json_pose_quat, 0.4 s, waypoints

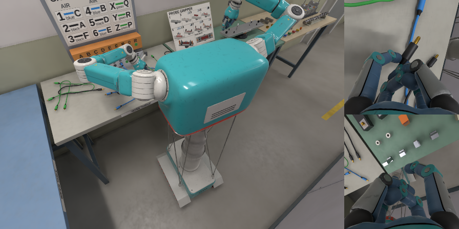R 400 -404 1118, 19 7 -98, -92 -33 -20, 0, tips 0 16 97, 15 0 123, 0 -16 71, -15 0 123. L 438 131 895, -21 -50 -84, -32 -78 54, 0, tips 0 -17 96, 8 0 120, 0 15 72, -7 0 120. Base. Camera -424 404 1597, 55 -29 -78, -45 -89 1
{"right": {"position": [0.400, -0.404, 1.118], "rotation": [0.084, -0.813, 0.573, -0.058], "gripper": 0.000, "thumb": [0.000, 0.016, 0.097], "index": [0.015, 0.000, 0.123], "middle": [0.000, -0.016, 0.071], "ring": [-0.015, 0.000, 0.123]}, "left": {"position": [0.438, 0.131, 0.895], "rotation": [0.277, 0.941, -0.186, -0.055], "gripper": 0.000, "thumb": [0.000, -0.017, 0.096], "index": [0.008, 0.000, 0.120], "middle": [0.000, 0.015, 0.072], "ring": [-0.007, 0.000, 0.120]}, "base": [0.000, 0.000, 0.000]}

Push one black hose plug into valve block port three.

{"right": {"thumb": [0.000, 0.023, 0.084], "middle": [0.000, -0.017, 0.078]}, "left": {"position": [0.445, 0.147, 0.967], "rotation": [0.327, 0.939, -0.096, -0.036], "thumb": [0.000, -0.023, 0.084], "index": [-0.005, 0.000, 0.112], "middle": [0.000, 0.017, 0.078], "ring": [0.007, 0.000, 0.111]}, "base": [0.000, 0.000, 0.001]}
